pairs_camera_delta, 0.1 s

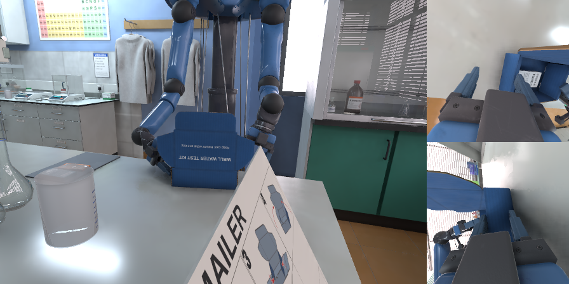R -142 84 893, 68 48 -55, -41 88 25, 49. L 125 79 854, -35 94 -1, -94 -35 -4, 81. Base. Camera 1167, 3 -96 -26

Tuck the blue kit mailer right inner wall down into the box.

R: position x=+0 y=+6 z=+1 rotation rx=+1.3 ry=+0.0 rz=+1.2 grip=-5 | L: position x=+0 y=+15 z=+5 rotation rx=+0.8 ry=+0.8 rz=-2.4 grip=-1 | base forward=+0 left=+0 turn_left=+0.0
